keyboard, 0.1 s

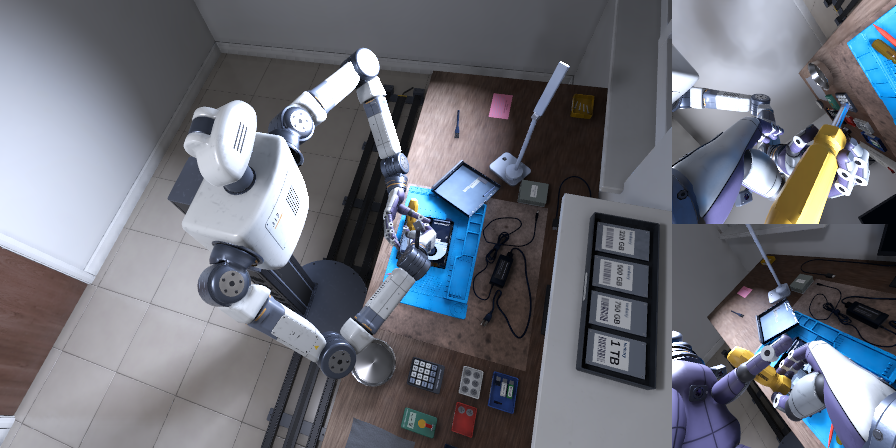R 28 1216 567, -45 54 71, 88 41 25, 23, tips 15 28 124, 23 65 125, 6 66 125, -10 42 56, -22 42 51. L 26 1151 519, 61 9 -79, 79 -9 60, 96, tips 15 12 123, 21 -106 124, 4 -106 125, -13 -107 122, -28 -104 102. Base. Camera 2179, -16 89 44, 98 18 0

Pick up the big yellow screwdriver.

R> d1 r3 s2 i4 e1 l1 x15
